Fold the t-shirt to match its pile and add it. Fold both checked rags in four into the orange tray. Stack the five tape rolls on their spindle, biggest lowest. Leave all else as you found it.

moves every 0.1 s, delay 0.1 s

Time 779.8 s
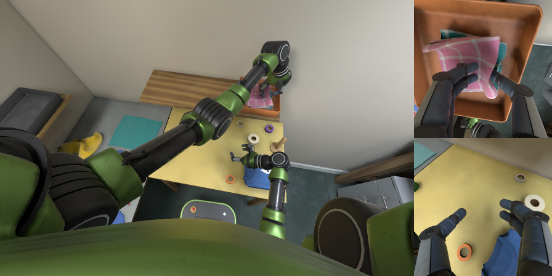C563 R541696331465567566588500547059t500461646i512538647m488537647e550653220 L573646385495599511598507484019t500519646i512482646m488482647e502600316

L503493498498500490500m500495500
L503490498498500490500t500506500i500494500m500494500
L503489498499500490500
L503488498499500490500t500505500i500494500m500495500
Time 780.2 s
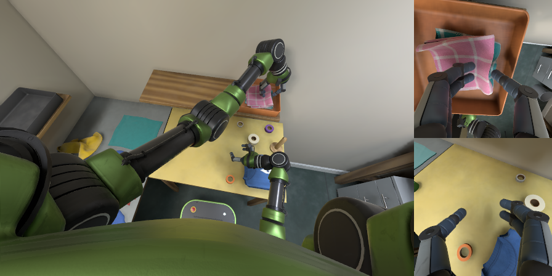C563 R541696331465567566588500547059t500461646i512538647m488537647e550653220 L575643385506599509599496484032t500525645i512476646m488476647e500603316

L503488498499500491500
L503487498499500492500t500504500i500495500m500496500
L502487498500500494500
L501487498500500495500t500503500i500497500m500496500
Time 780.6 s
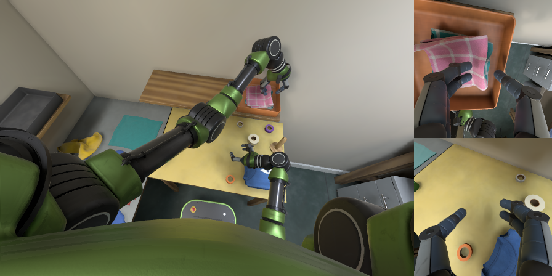C563 R541696331465567566588500547059t500461646i512538647m488537647e550653220 L576640384515599508598487484041t500530645i512471646m488472647e498605316

L500486498500500496500
L499486498500500497500t500502500i500498500
L499485499501499498500
L498486498
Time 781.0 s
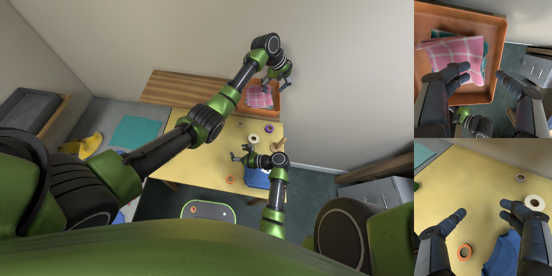C563 R541696331465567566588500547059t500461646i512538647m488537647e550653220 L577636384518598509597483484045t500532645i512469646m488469647e497606316

L497486498501499499500
L496486497501499499500t500501500m500499500
L495486497
L494487498501499500500
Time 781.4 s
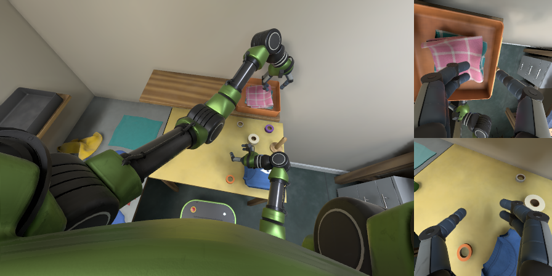C563 R541696331465567566588500547059t500461646i512538647m488537647e550653220 L576631384519598510597483485046t500532645i512469646m488469647e497607316

L495488498
L495491498
L496492498
hold
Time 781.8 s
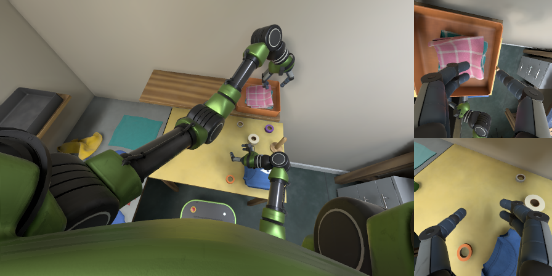C563 R541696331465567566588500547059t500461646i512538647m488537647e550653220 L575628383519598511597483485047t500533645i512469646m488468647e497607316

hold
hold
hold
R501499500499502500500i500501500m500501500 L495494496501501500500
R504498501499504500500t500498500i500503500m500503500 L490489494502502500500
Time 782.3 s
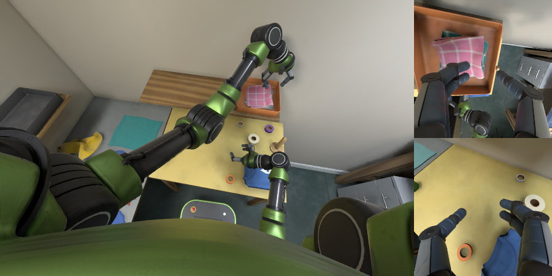C563 R541696331465567566589500546059t500461646i512538647m488538647e550653220 L575627383519598511597483485047t500533645i512469646m488468647e497607316

R507497503498507500500 L479484495504503500500
R509497504497509500500t500496500i500504500m500504500 L467482497505504500500
R511497505496510500500 L453483501507503499500
R512497506496511499500t500496500i500503500m500503500 L442484504508501499500
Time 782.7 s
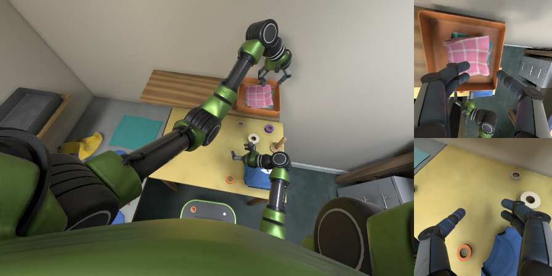C563 R544695332471569566592502539066t500458646i512541647m488541647e550653220 L566622383520597515597483481047t500533645i512469646m488468647e493611316

R513497506496511499500t500498500 L435487506510499499500
R512497506496510499500t500498500i500502500m500503500 L432487506510498498500
R510497505497509499500i500502500m500502500 L432489505511497498500
R509497504497508500500t500498500i500502500m500502500 L432490505511495498500
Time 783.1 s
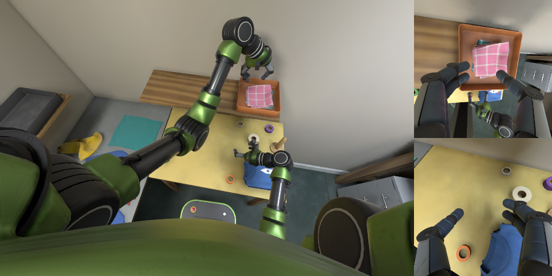C563 R549695334479572566596502528070t500456646i512543647m488544647e550653220 L546618385522594527597483480047t500533645i512469646m488468647e482621314

R508498504498507500500 L432493503510494499500
R507498503498506500500t500498500i500502500m500502500 L431495502510493500500
R507498503498505499500 L431497500510493500500
R506498503498505499500t500498500i500502500m500502500 L431499498509493500500
